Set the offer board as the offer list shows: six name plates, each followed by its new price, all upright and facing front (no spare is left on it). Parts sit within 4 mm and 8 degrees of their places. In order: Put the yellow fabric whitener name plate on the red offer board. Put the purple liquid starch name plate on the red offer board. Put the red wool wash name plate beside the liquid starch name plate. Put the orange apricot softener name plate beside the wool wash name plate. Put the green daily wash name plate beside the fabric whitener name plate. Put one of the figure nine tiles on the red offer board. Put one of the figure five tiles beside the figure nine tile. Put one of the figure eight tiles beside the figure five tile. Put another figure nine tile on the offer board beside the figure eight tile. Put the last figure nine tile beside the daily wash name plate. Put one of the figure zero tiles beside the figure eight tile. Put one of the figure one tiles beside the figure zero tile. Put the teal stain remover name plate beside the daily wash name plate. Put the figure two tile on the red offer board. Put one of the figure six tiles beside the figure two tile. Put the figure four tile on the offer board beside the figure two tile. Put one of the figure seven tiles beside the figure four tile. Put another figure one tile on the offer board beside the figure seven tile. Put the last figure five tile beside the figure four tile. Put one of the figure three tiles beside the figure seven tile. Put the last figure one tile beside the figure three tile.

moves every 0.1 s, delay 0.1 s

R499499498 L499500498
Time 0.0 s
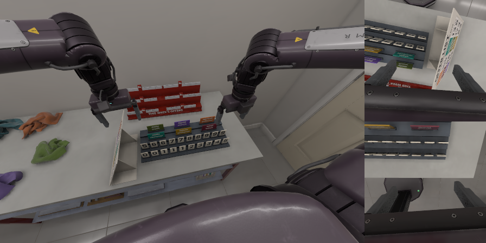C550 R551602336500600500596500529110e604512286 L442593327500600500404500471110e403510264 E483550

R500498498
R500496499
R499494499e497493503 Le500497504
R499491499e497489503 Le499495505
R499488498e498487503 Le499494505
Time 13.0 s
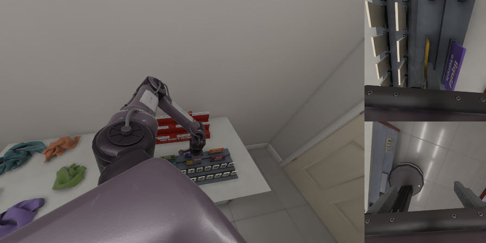C547 R615603209500600500554500416110e582513144 L519691339500600500485500599003e469567353 E557546

L499474503
L497466506e484483501
L494461514500501500500e478483499
L492461522e476486497
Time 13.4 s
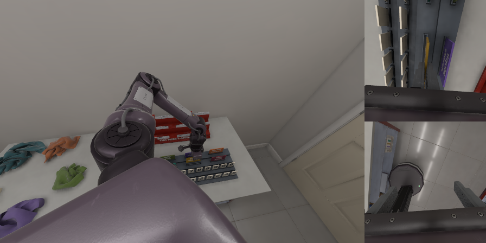C547 R615603209500600500554500416110e582513144 L518680341500600500484500599003e462562353 E557546

L489471532e479487497
L487483541
L486494545
L486502547500501500500
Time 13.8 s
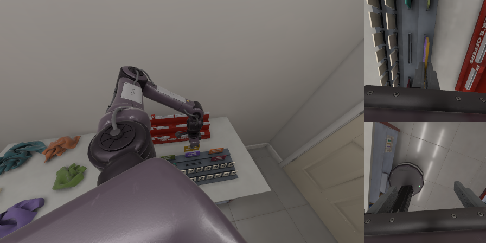C547 R615603209500600500554500416110e582513145 L514668355500600499485501599003e452557352 E557546

L486505547
L485506546
L485505545
L486505545501501500500
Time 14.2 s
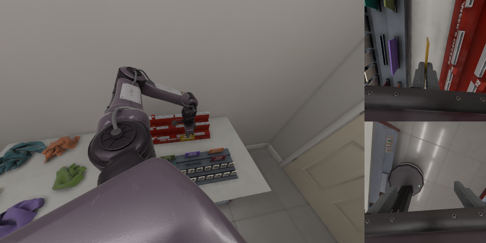C547 R615603209500600500554500416110e582513144 L508670376500600499486501599003e452557351 E557546

L487505541
L489505534e518503503
L492506525501500500500e518503503
L495507516e515505502
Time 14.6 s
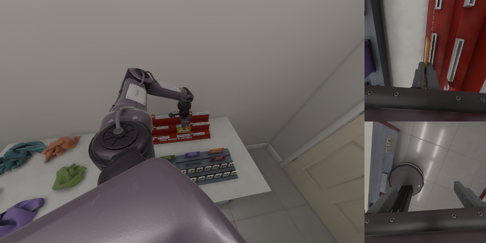C547 R615603209500600500554500416110e582513144 L502672394500600499487501599003e458559353 E557546

L496508507e511505501
L498506501
L499502499
hold
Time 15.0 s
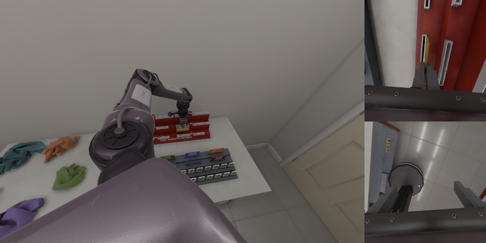C547 R615603209500600500554500416110e582513144 L501676399500600500487500599003e462560353 E557546

hold
hold
hold
L500499498
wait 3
L502498495
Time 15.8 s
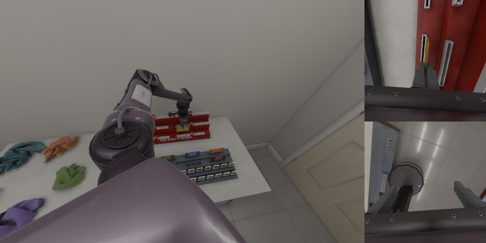C547 R615603209500600500554500416110e582513144 L501676399500600500487500599003e462561353 E557546

L505500493
L503508495
L501517497
L500517499
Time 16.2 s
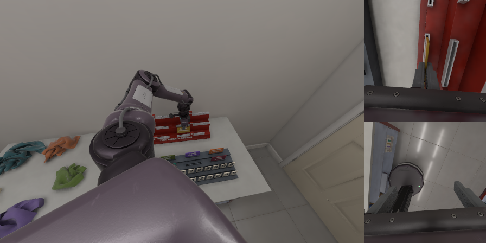C547 R615603209500600500554500416110e582513144 L502678398500600500487500599003e463561353 E557546

L500513499
L500510499
L499509499
L500509499
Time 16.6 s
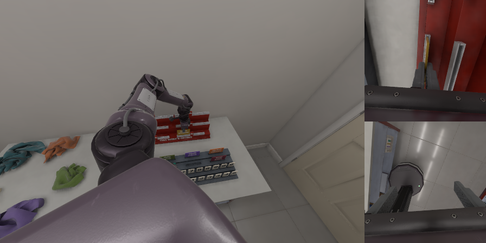C547 R615603209500600500554500416110e582513144 L502686398500600500487500599003e467565353 E557546

L500509498
L500508498
L499506498
hold
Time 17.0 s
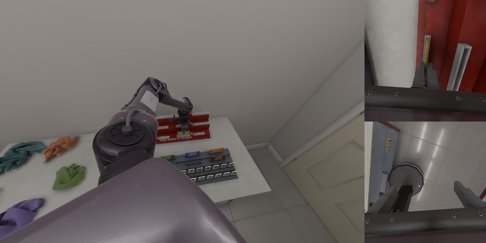C547 R615603209500600500554500416110e582513144 L502690398500600500487500599003e469568353 E557546

hold
L499500498500500500521
hold
hold
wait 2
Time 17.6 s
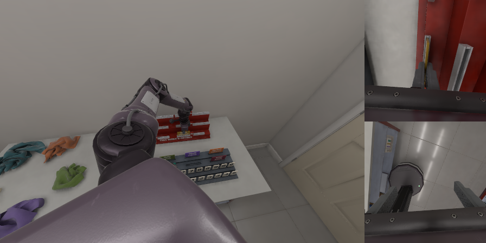C547 R615603209500600500554500416110e582513144 L502690398500600500487500599003e470569353 E557546

L500499499
L500497499
L500490499
L500482498
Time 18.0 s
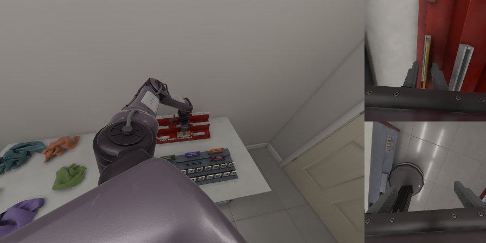C547 R615603209500600500554500416110e582513144 L502691397500600500487500599024e470569352 E557546

L501475493
L503472486
L508479472e485486500
L512488458500499500500e486491499
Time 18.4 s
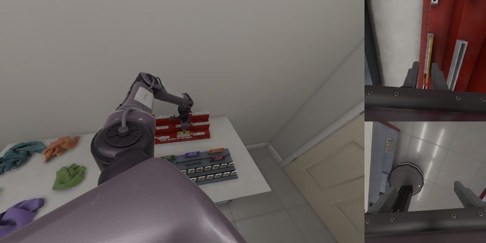C547 R615603209500600500554500416110e582513144 L503681395500600500487500599024e463563353 E557546

L514493453e490495499
L514494452e493497499
L514495452500499500500e495498499
L513495454e500499500
